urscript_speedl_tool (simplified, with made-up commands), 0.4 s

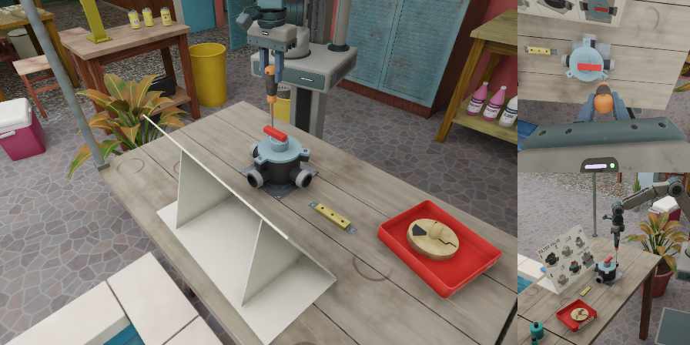R 23 317 751, 0 100 0, -80 0 61, 30. Camera 581, -2 65 76, 100 3 0

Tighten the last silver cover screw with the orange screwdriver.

speedl(in_tool([-0.003, 0.000, 0.000, 0.01, 0.01, 1.73]), a=5)
rq_move(208)
